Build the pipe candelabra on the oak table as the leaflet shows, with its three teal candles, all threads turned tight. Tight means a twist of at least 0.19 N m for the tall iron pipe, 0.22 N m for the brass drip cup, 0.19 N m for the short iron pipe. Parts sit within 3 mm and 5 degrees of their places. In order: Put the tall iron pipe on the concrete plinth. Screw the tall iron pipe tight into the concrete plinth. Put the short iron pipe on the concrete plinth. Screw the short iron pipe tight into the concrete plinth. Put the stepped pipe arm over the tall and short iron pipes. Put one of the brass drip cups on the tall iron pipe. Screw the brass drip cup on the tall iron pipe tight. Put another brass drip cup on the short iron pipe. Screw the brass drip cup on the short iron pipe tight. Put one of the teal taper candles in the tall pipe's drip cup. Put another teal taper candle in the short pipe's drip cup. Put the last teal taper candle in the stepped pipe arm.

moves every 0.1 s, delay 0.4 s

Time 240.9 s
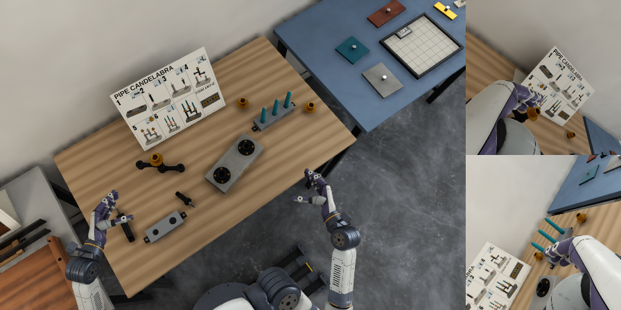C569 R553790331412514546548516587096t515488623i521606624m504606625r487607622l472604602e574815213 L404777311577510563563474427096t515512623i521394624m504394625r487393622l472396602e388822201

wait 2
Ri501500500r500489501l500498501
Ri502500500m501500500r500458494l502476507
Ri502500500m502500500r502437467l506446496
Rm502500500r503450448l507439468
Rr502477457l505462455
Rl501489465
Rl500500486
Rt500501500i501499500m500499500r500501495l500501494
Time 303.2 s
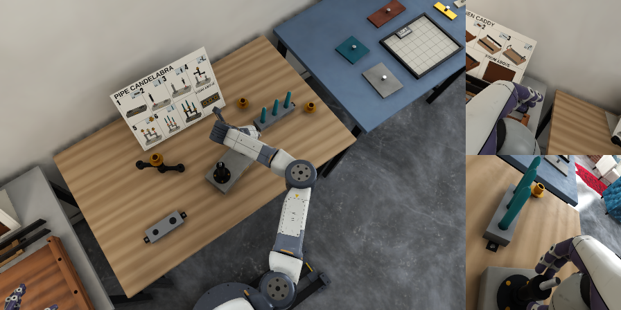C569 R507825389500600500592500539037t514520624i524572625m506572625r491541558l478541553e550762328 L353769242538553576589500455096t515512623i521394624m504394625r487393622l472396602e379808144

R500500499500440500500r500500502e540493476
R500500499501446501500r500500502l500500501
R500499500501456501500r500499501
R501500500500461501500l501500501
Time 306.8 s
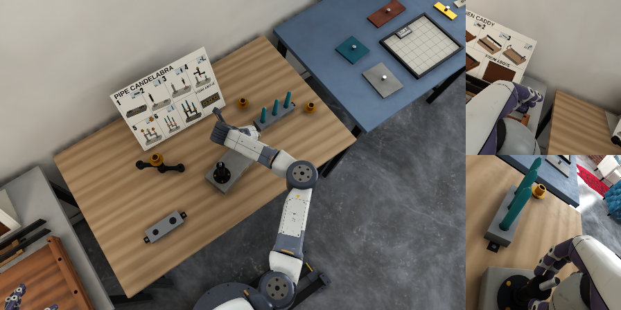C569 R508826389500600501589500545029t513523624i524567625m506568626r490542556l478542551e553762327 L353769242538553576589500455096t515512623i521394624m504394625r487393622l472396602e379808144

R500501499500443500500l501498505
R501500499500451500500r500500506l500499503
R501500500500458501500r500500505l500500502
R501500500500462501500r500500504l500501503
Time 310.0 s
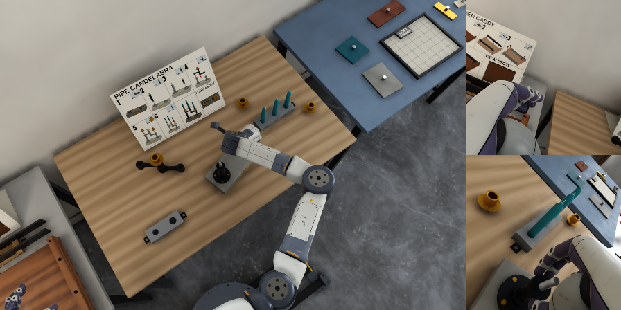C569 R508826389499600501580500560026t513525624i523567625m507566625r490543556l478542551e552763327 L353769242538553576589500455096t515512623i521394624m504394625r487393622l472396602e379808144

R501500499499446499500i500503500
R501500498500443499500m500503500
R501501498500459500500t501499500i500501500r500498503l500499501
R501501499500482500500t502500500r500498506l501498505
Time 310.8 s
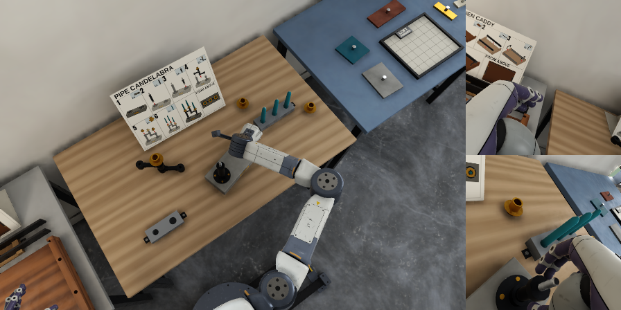C569 R508826389500600500533500594037t513520624i524572625m507573625r490541558l478541552e568760320 L354769242538553576589500455096t515512623i521394624m504394625r487393622l472396602e379808144

R500500500499459500500r500500502e524493485
R501500500500452500500r500500502
R502499500501456501500r500500502l500500501
R501500500500460501500r500500502l500500501
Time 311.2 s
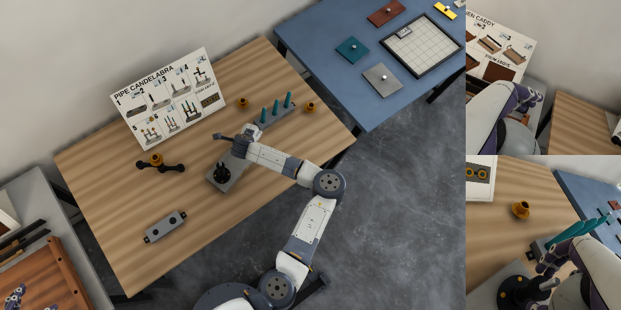C569 R507826389500600500529500596037t515520624i524572625m507573625r490540562l479538556e570760319 L353769242538553576589500455096t515512623i521394624m504394625r487393622l472396602e379808144

R500500500500463500500
R500500500500465500500l500501501
R501500501500466501500
R501500501500466501500t500504500i500496500m500495500
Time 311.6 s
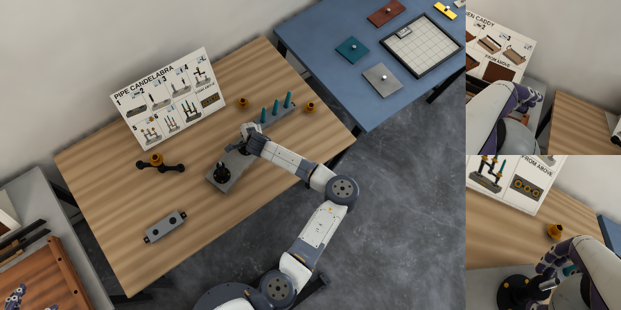C569 R508826389500600500465500594036t515521624i524572625m507573625r490540565l479538558e578758313 L354769242538553576589500455096t515512623i521394624m504394625r487393622l472396602e379808144

R500500500500465500500
R499500500500464500500t500504500m500495500
R499500500500465501500t500504500i500497500m500497500
R499500500500476501500t501509498i500496499m500495498r500500499l501500499
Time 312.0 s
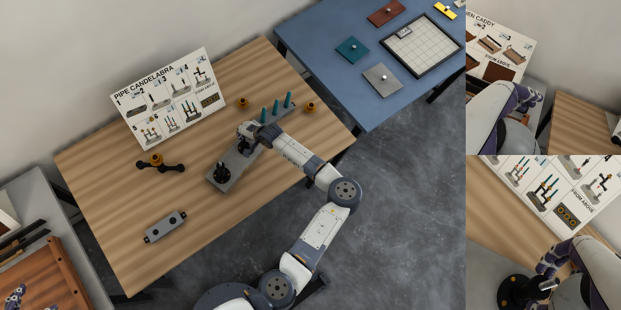C569 R508826389500600500423500564036t515521624i524572625m507573625r490540566l478539559e578759314 L353769242538553576589500455096t515512623i521394624m504394625r487393622l472396602e379808144

R500500500500492500500t502521494i499491498m499490496r500500497l501500497
R500500500500513500500t502530489i498488496m499487494
R500500500500529500500t501527491i498489497m499488495r500500497l501500497
R500500500501536500500i498488497m500488495r500500497l501500498
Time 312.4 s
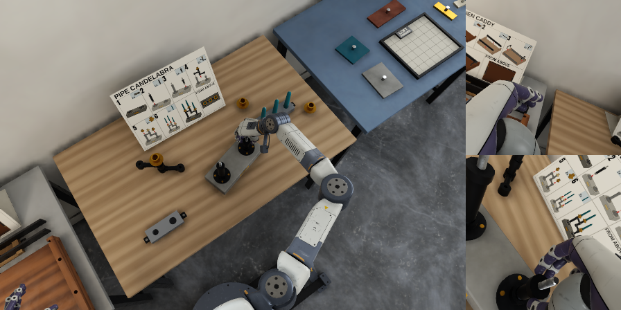C569 R508826389500600500402500519029t515524624i524568625m507567626r490540566l478539559e571762318 L353769242538553576589500455096t515512623i521394624m504394625r487393622l472396602e379808144

R499500500501536500500t502525492m500488496l500500498
R499500500500534500500t502523493i499489497m500489496r500500497l500500498
R500500500500534500500t502520494i499491498m499490497l500500498
R500500500500535500500t502518495i499493498m500491497r500501497l500501498
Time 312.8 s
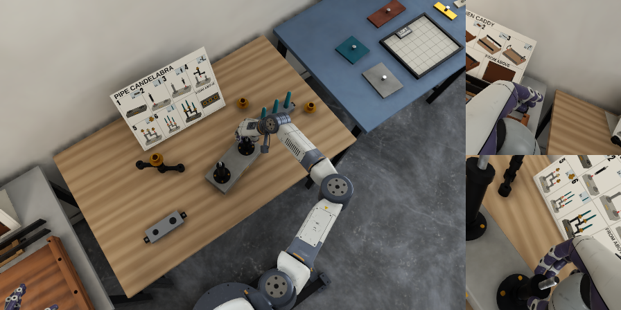C569 R508826389500600499409500543025t515526624i523567625m506566625r490540562l479539556e576760315 L354769242538553576589500455096t515512623i521394624m504394625r487393622l472396602e379808144

R500500500500536500500t502515496i499494499m500492498l500501498e497498503
R499500501500538500500t502513497i499494499m500493498r500501498
R499500501500541500500t502512497i499495499r500501498l500501499
R500501501499549500500l500501499e475502518
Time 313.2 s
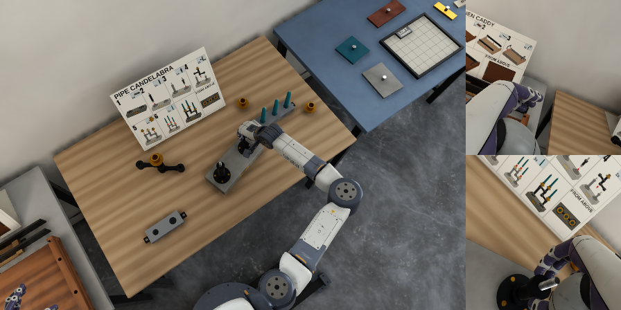C569 R508826389500600500441500581025t514526624i524567625m506567625r490540559l479539553e579759313 L354769242538553576589500455096t515512623i521394624m504394625r487393622l472396602e379808144

R500501501499556500500t502512498i500496499m500494498r499501499l500501499
R500500501500559499500r499502499
R500500500500560499500t503513497
R500501500499560499500t503512497i499497499m500495498e448508522
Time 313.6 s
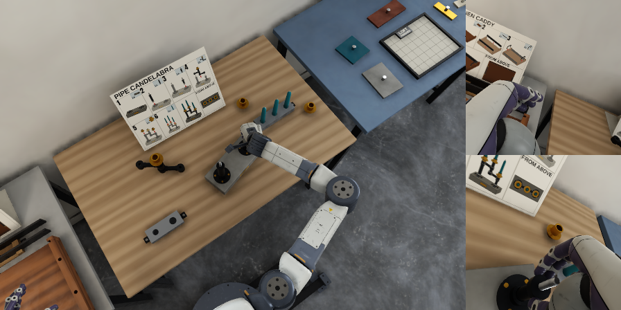C569 R508826389499600500496500600026t514526624i523567625m506567626r490541557l478541552e573759317 L354769242538553576589500455096t515512623i521394624m504394625r487393622l472396602e379808144

R499500500499553499500t502508499i499498500m500497499
R499500500499530499500t500502500i500499500m500499500r500499500
R500500500499503499500t500498500i500501500m500501500
R501500500499473500500t501496500i500503500m500503500
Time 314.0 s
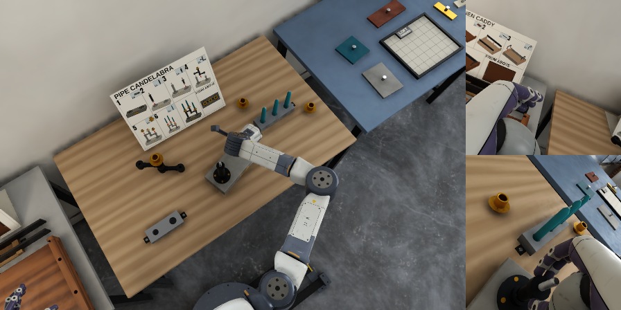C569 R508826389499600501573500568026t513525624i524566625m507566625r490543556l478542551e555762326 L353769242538553576589500455096t515512623i521394624m504394625r487393622l472396602e379808144

R500501500499452500500t501495500i500506500m500506500r500500501l500500501e539490487
R501501499499443500500t501496500i500504500m500505499r500499504l500499504
R500500499499441500500t501499500m500503500r500499503l500499503
R501500499500441500500i500501500r500499506l501498505
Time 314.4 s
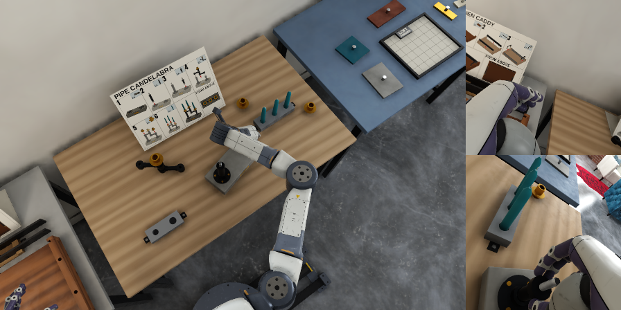C569 R508826389500600501589500545030t513523625i524568625m507568626r490542556l478542551e553763327 L353769242538553576589500455096t515512623i521394624m504394625r487393622l472396602e379808144

R501501499500443500500t501501500m500499500l501500503
R501500499500450501500r500500504l500500503
R500499500500458501500r500500502l500500502
R500500501500466501500r500500502
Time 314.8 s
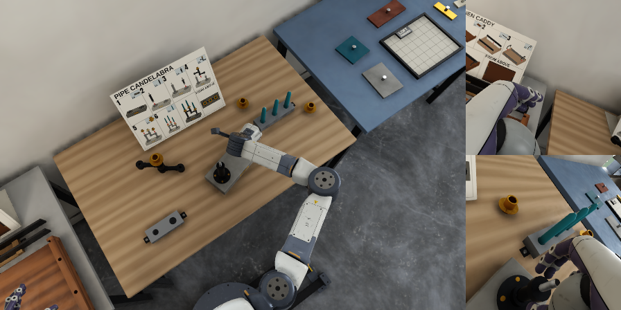C569 R507826389501600500517500599038t514520625i524572625m507574626r490541560l478540555e571760319 L353769242538553576589500455096t515512623i521394624m504394625r487393622l472396602e379808144

R500500501500480501500
Rl501500501
R501500500r500499501
hold
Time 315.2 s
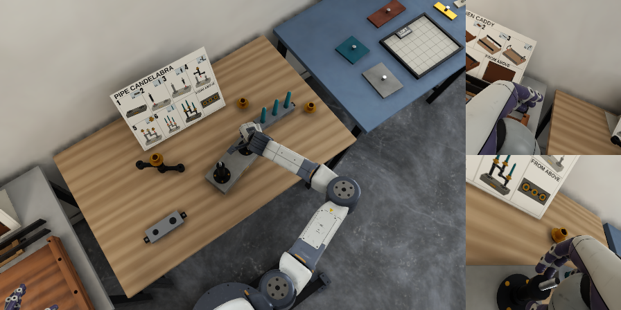C569 R507826389501600500458501591037t515520625i524573625m507573625r490541564l478540558e579759313 L354769242538553576589500455096t515512623i521394624m504394625r487393622l472396602e379808144

R500500500500497500500l500499501
R500501500500485500500
R500501500500473500500
R501500501500467500500t500502500i500499500m500499500e496499503
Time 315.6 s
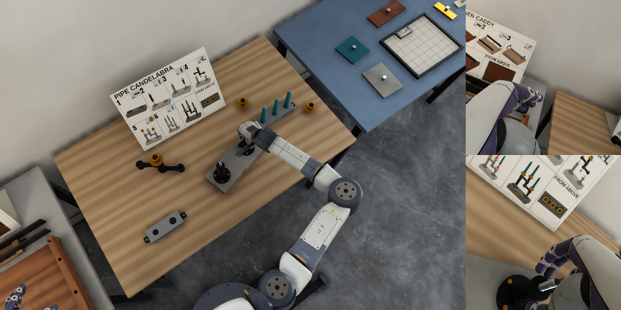C569 R508826389500600500448500586037t515520625i524573625m507573625r490540566l479540559e579759313 L353769242538553576589500455096t515512623i521394624m504394625r487393622l472396602e379808144

R500499501500466500500t500506500i500495500m500495500
R499499500500464501500
R499500499500462501500t500505500i500495500m500495500
R499500500500470500500t500506498i500498499m500498499
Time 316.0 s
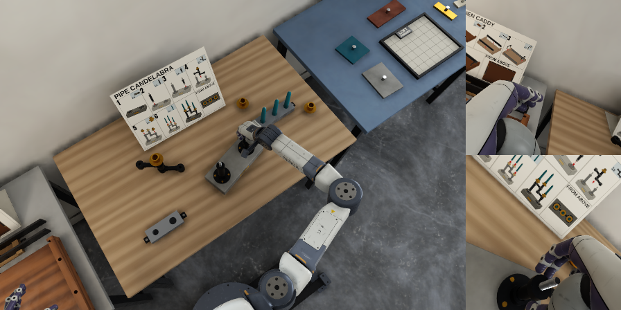C569 R508826389500600500427501569037t515520625i524573625m507573625r490540566l478539560e578759314 L353769242538553576589500455096t515512623i521394624m504394625r487393622l472396602e379808144

R499500500500485500500t501518495i499493498m499493497r500500498l501501498
R500500500500503500500t502525492i498490497m499490496r500500497
R500500500500522500500t502525492r500500497l501500497
R500500500500533500500t502524492i499490497r500500497l501500497
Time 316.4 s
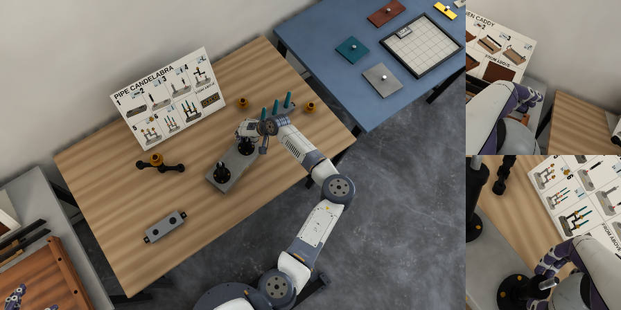C569 R508826389500600500402500519028t515525625i524568625m507568625r490540566l478539560e571762318 L353769242538553576589500455096t515512623i521394624m504394625r487393622l472396602e379808144

R499500500501536500500t502523492r500500497
R499500501500535500500t502522493r500500497l500500498
R499500501500534500500t502520494i498491498m500492497r500500497l500500498
R499500500500534500500t502519494i498492498l500500498
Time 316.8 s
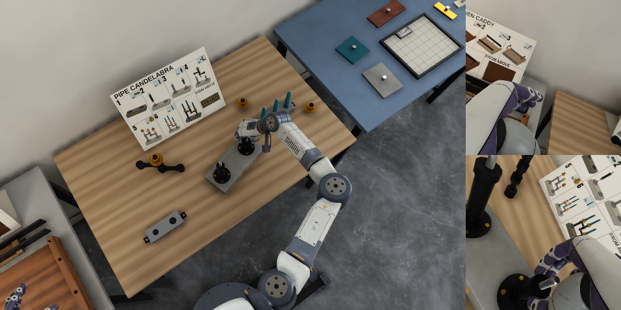C569 R508826389500600500407500536025t515527624i523567625m506567625r490540563l479539557e575760315 L354769242538553576589500455096t515512623i521394624m504394625r487393622l472396602e379808144

R499500500500536500500t502518494i499493498m500493497r500501497l500501498
R499500501500537500500t502517495i499493498l500501498
R500500501500538500500
R500500501500544499500t503519494r500501499l500501499e480501515
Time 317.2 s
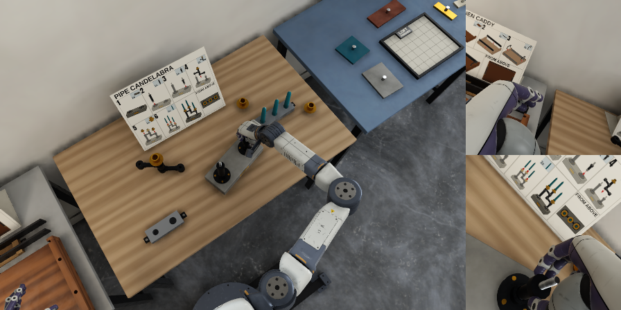C569 R508826388500600500442500581025t514527624i524567625m506567625r490540559l479539554e579759313 L354769242538553576589500455096t515512623i521394624m504394625r487393622l472396602e379808144

R500500501500553499500t503520494i499492498l500501499
R500500501500558499500t503521494i499491498m500492497r500502499
R500500502500559499500t504522493m500491497e454506525
R500500502499560499500
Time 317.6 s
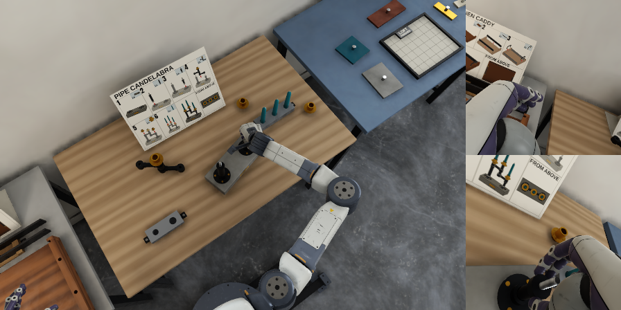C569 R508826388499600499487500599025t514527624i524567625m506567624r490541557l478541552e575759316 L354769242538553576589500455096t515512623i521394624m504394625r487393622l472396602e379808144

R500499501499559499500t504519494i498493498m500493497
R500499501499541499500t502509498i499497499m500497499
R500499500499518499500t500499500i500501500m500501500
R501499500499487499500t501497500i501502500m500502500
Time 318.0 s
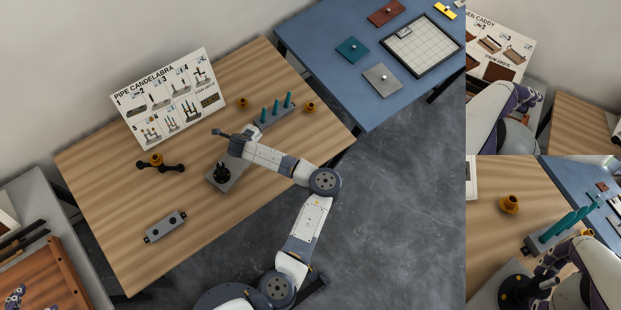C569 R508826389499600500574501568025t513526624i524566625m506567624r490542556l478541551e557762325 L353769242538553576589500455096t515512623i521394624m504394625r487393622l472396602e379808144

R501500500499461499500t501496500i501504500m500503500e531493490
R501500499500446500500i500503500
R501500499500442500500m500501500
R501501499500441500500t501499500m500501500r500499502l500499502
